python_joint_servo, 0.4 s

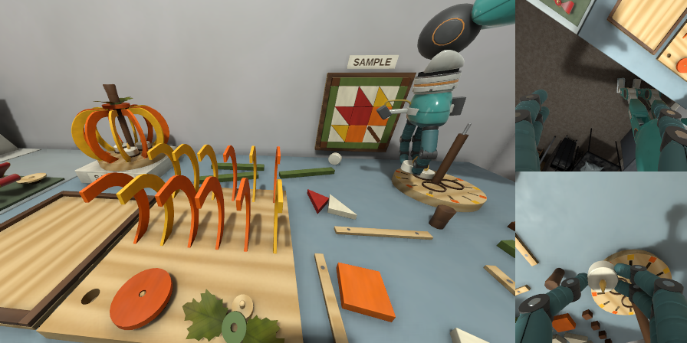R joints 92 99 -106 105 95 -69 71, 353 -502 67, -12 -12 -99, 66 -76 1, 29, tips 0 -23 146, 12 24 147, -12 23 146. L joints 107 110 -70 124 -61 101 -49, 299 371 316, 0 0 -100, 0 -100 0, 126, tips 0 75 145, 12 -74 147, -12 -74 147. Torso joints 475. Base. Head -25 29. Camera 190 -39 235, 79 -37 -48, -43 -90 0
right.servo_j([1.605, 1.728, -1.846, 1.837, 1.663, -1.208, 1.248])
right.gripper.move(0.029)
right.move_thumb(0.000, -0.023, 0.146)
right.move_index(0.012, 0.024, 0.147)
right.move_middle(-0.012, 0.023, 0.146)
left.servo_j([1.867, 1.923, -1.228, 2.161, -1.063, 1.768, -0.856])
left.gripper.move(0.126)
left.move_thumb(0.000, 0.075, 0.145)
left.move_index(0.012, -0.074, 0.147)
left.move_middle(-0.012, -0.074, 0.147)
torso.move(0.475)
base.move(0.000, 0.000, 0.000)
head.move(-0.441, 0.499)

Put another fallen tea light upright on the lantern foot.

right.servo_j([1.540, 1.849, -1.833, 1.925, 1.537, -1.103, 0.666])
right.gripper.move(0.015)
right.move_thumb(0.000, -0.012, 0.142)
right.move_index(0.012, 0.015, 0.145)
right.move_middle(-0.012, 0.015, 0.144)
